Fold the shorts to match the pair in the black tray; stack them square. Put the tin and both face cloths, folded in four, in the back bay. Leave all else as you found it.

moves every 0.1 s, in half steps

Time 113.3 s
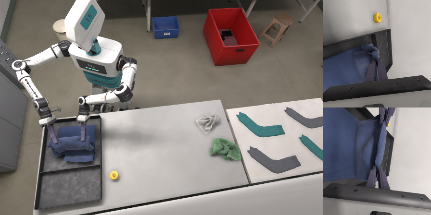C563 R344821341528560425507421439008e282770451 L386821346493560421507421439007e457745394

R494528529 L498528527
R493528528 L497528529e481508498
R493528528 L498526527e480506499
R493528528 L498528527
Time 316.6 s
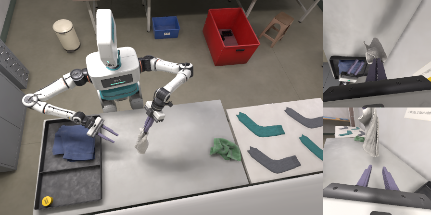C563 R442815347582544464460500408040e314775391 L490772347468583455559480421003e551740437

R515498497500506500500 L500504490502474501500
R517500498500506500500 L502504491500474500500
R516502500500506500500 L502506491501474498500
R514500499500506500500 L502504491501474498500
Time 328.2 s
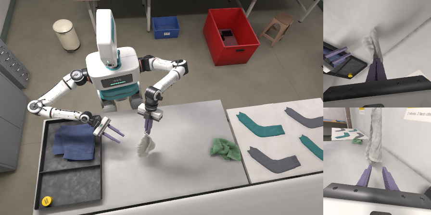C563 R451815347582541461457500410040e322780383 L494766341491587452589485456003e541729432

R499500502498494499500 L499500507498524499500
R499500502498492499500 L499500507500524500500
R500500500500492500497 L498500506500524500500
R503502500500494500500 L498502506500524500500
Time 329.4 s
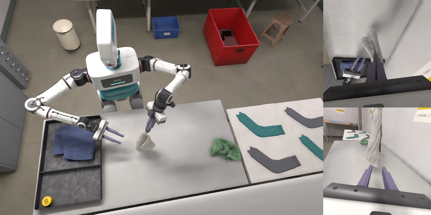C563 R452816346588539474472500404036e322772383 L493768345468586461553483417003e547739432

R503504497501494498497 L501508506500524500500
R503504497500494497500 L499506507498524499500
R503502497498494499500 L499506507498522499500
R503502497500494500500 L498506506500518500500
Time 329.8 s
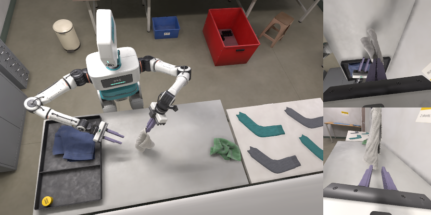C563 R452816345590538478476500403033e324765381 L493769347462586467537482409003e548741431

R501502496500496500500 L499506504500516500500
R501504496500498500500 L500506503500514500500
R500504497500498500500 L499504504500512500500
R498502499500498500500 L499504502500510500500
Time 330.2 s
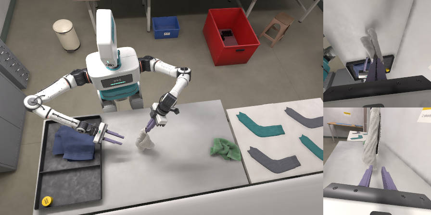C563 R452817344590538480478500402033e328757379 L493770347458586471527482405003e548743430

R500500500500498500500 L500502503500508500500
Le499494502
L500500500
hold
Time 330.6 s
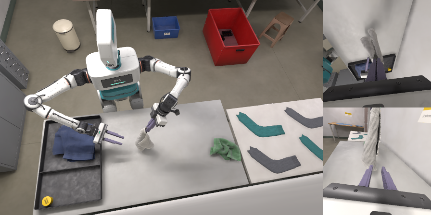C563 R452817344591538481479500402033e329755379 L493771348457586473524482405003e547743430

hold
hold
hold
hold
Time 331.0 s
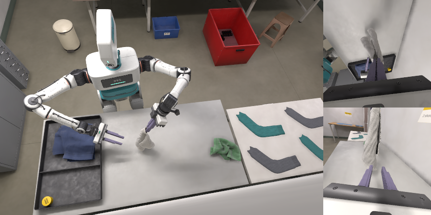C563 R452817344591538481479500402033e329755379 L493771348457586473524482405003e547743430

hold
hold
hold
hold
hold
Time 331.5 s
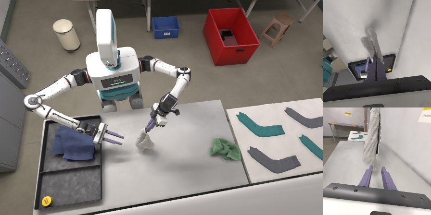C563 R452817344591538481479500402033e329755379 L493771348457586473524482405003e547743430

hold
hold
hold
hold
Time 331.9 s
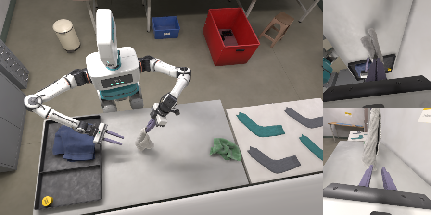C563 R452817344591538481479500402033e329755379 L493771348457586473524482405003e547743430

hold
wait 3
L500498500498502496500
L500498500499504492500
L498498499499506489500
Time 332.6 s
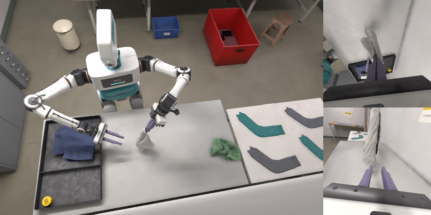C563 R453817344591538481479500402033e329755379 L493771348460587473522481404003e547742429

L500496497499506486500
L501496498498506480500
L501494498498508477500
L500494497497510479500
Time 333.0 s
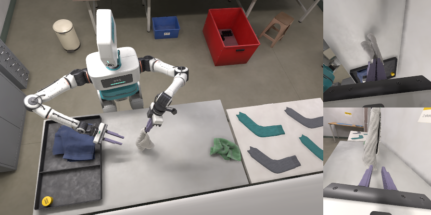C563 R452817344591538481479500402033e329755379 L493769347471592473514477404003e542738427

L500496497497510479500
L501496498498510477500
L501496498498510477500
L501496498498510477500
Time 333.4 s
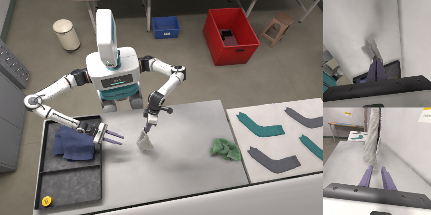C563 R452817344591538481479500402033e329755379 L493769347484595473503474404003e537734425

L501498498498508477500
L501498498497508479500
L501498498495510478500
L501498498495510478500
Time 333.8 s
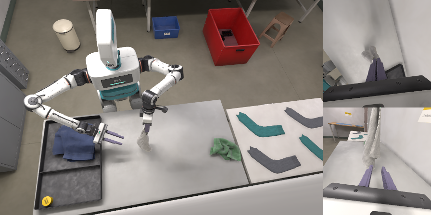C563 R452817344591538481479500402033e329755379 L493768346499596472492472404003e533731424

L501500498495508478500
L501498498495508478500
L501496498495508478500
L501498498495508478500
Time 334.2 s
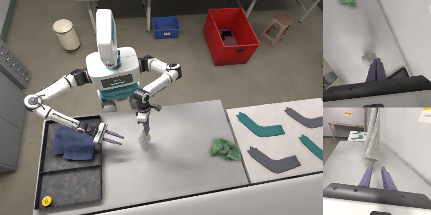C563 R452817344591538481479500402033e329755379 L494768346513594468481470406003e529728424

L501498498497510479500
L501498498495510481500
L501498498494508479500
L501498498495506481500
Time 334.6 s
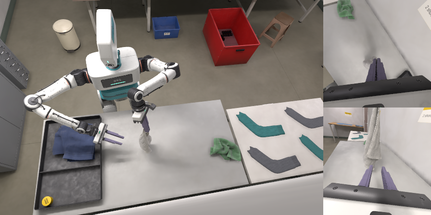C563 R453817344591538481479500402033e329755379 L494767346526589463471471409003e527726424

L498498499497506485500
L501498498497506487500
L502498501498504490500
hold
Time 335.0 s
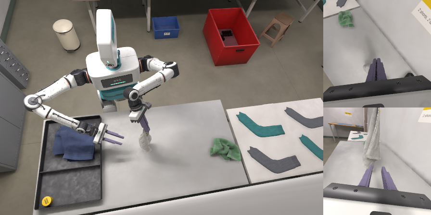C563 R453817344591538481479500402033e329755379 L494767345533585460464472411003e525724424

L500500500
hold
hold
hold
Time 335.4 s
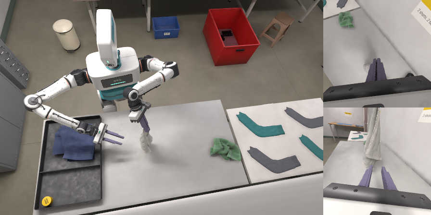C563 R453817344591538481479500402033e329755379 L494767345533585460464472411003e525724424

hold
hold
hold
hold
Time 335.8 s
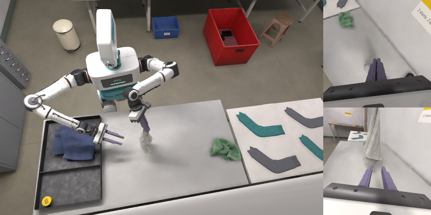C563 R452817344591538481479500402033e329755379 L494767345533585460464472411003e525724424

hold
hold
hold
hold
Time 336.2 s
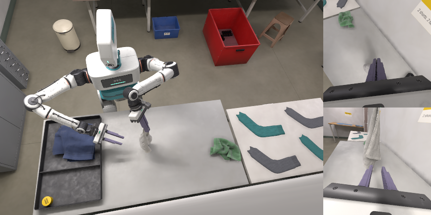C563 R452817344591538481479500402033e329755379 L494767345533585460464472411003e525724424

hold
hold
hold
hold
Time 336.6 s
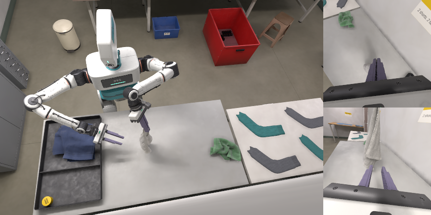C563 R452817344591538481479500402033e329755379 L494767345533585460464472411003e525724424

hold
hold
hold
hold
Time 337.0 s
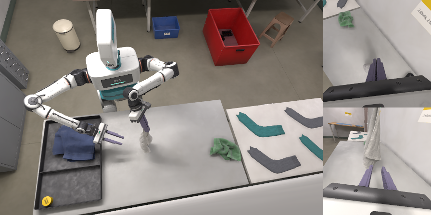C563 R452817344591538481479500402033e329755379 L494767345533585460464472411003e525724424

hold
R503500503 L498500499
R505500507500502500500 L500500497500498500500
R509500515501504498500 L498500496500496500500
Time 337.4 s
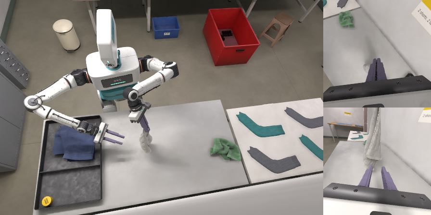C563 R454817345590538480478501402033e328758379 L494767345534585460466472410003e524724423

R504500511500508500500 L498500496500494500500
R498502509499510502500 L498500496501494498500
R501500506499514502500 L499500494500492500500
R506498508500514500500 L498500493498490499500
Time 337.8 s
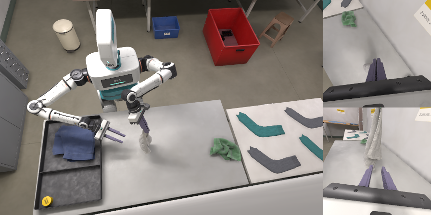C563 R454818348588539472470500405033e322778382 L494767344536585463471472408003e522724422

R506498508500516500500e503552505 L498500493498490499500
R509498508500516500500e510548500 L498500493500490500500
R511498506500514500500 L498500493500490500500
R511498506500514500500 L498500493500490500500
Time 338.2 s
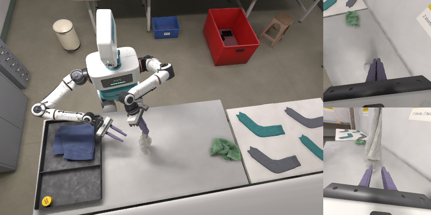C563 R456817349584540463459500409033e324787382 L493767342539585465478472407003e518724420

R511500506500514500500 L498500493500490500500
R510500503498514499500 L498500496500490500500
R510498503500514500500 L498500496500490500500
R512500505500514500500 L499500494500488500500
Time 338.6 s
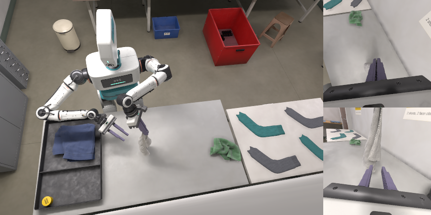C563 R458817350579540454450500414033e329793380 L493767341542585469485472405003e514724418

R513500503500516500500 L498502493500488500500
R512502502500516500500 L498502493500490500500
R512500502500514500500 L498500496500490500500
R513500500502514501500 L500500497500488500500
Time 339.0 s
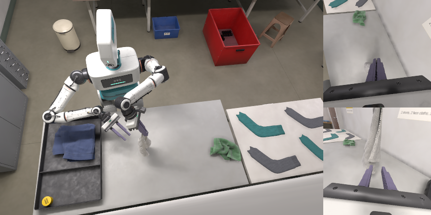C563 R461817351573540445440500420033e336799377 L492767340544585472493472404003e510725416

R513500500502514501500 L498502496500490500500
R514500499499514502500 L498502496498490499500
R514502501499514502497 L498500496498490499500
R514502501500514500500 L498502496500490500500
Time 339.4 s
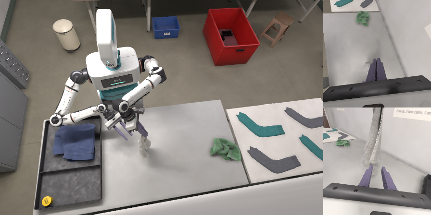C563 R464818351567540437432500427033e346804374 L492768339547585475500472404003e506726414

R514502499500514500500 L499502494499490502500
R515502497500514500500 L498506496499492502500
R517504496500512500495 L498510496500494500500
R518508491500510500500 L498514496500494500500
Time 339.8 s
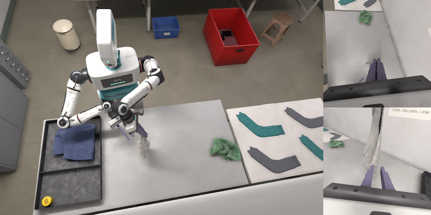C563 R467818350560540431425500434025e357808372 L492769338547585478506472404003e503727412

R519510490500510500500 L498516496500494500500
R516510490500510500500 L498516496500494500500
R515506491500508500497 L500514497
R511506493500506500500 L498510499500496500500
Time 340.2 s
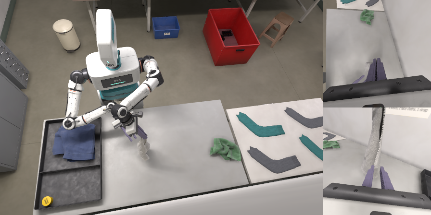C563 R471820347555540427420500439022e364811372 L491773337548585480509472404003e502729411

R508504494500504500500 L500506500
hold
hold
R500500500 L500500500
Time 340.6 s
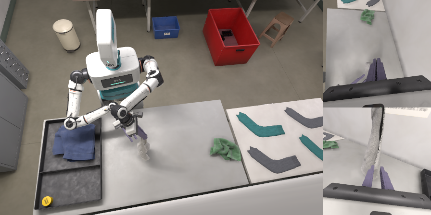C563 R472821347554540427420500440022e366812372 L491773337548585480510472404003e502729411

hold
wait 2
R500504500 L498504499
R500510500 L497510500
R497516500e496500502 L496516499
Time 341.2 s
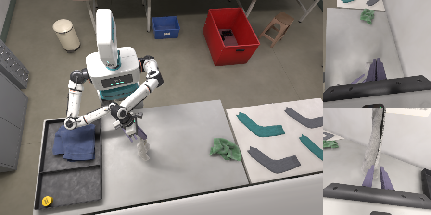C563 R472822347555541427420500440022e366812372 L491775337548585480510472405003e502730410

R494518501 L496518499
R494518498500502500500 L494520498
R493520499 L491518498
R493518499 L490516497
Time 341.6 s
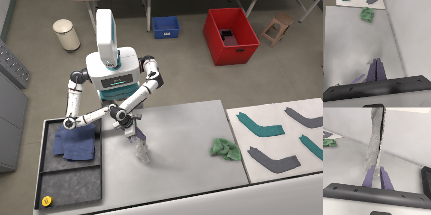C563 R470826347554541426419500441022e364813373 L489779337548585480510472404003e502731409

R490514500 L490514497
R488512498 L490512497
R488510498 L487510497
R488508498 L485508496
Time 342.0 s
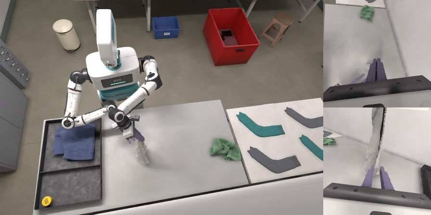C563 R468829346554541426419500441022e361814374 L487782336548585480510472404003e500732408

R487508497 L484508494
R484508497 L481508495
R483506496 L480506496
R481506495 L478504495
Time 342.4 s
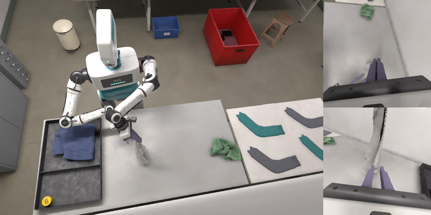C563 R464830345554541426419500441022e357814376 L483783335548585480510472404003e497734407

R480504496 L477506494
R480502496 L479504493
R483502496e480488499 L479502493
R485502496e483488499 L483500496
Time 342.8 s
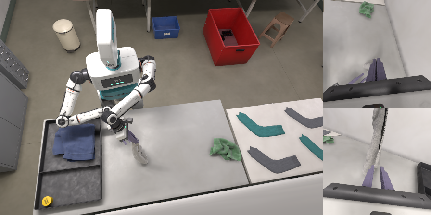C563 R460831345554541426419500441022e352812376 L478784333548585480510472404003e491736406

R490500497 L487500497
hold
hold
R500500500
